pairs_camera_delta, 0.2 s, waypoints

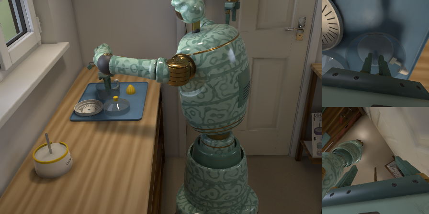R 410 -501 1961, 5 87 49, 47 -45 76, 110. L -289 -104 1841, 5 87 50, 21 -49 84, 19. Base. Camera 1651, -5 -87 -49

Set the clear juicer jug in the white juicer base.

R: position x=+0 y=+0 z=+0 | L: position x=-1 y=-23 z=-13 rotation rx=+0.1 ry=+0.1 rz=-0.1 grip=-3 | base forward=+0 left=+0 turn_left=+0.0
